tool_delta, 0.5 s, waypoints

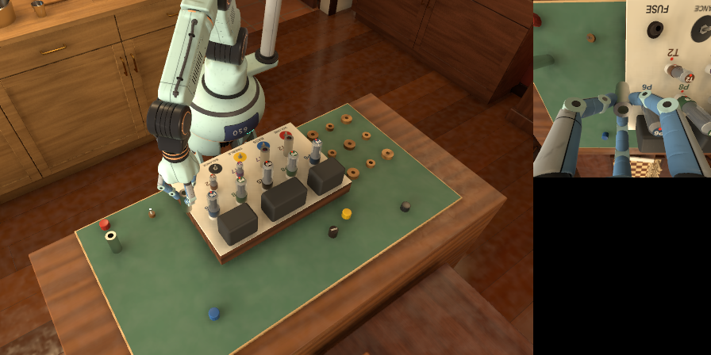R -187 845 646, 0 100 -1, 100 1 7, 19, tips 0 -16 145, 15 10 145, -15 9 145. Base. Camera 999, 2 77 64, 100 -3 0

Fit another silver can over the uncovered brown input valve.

R575565446500501500509t500531478i463477465m539478464 B500500500
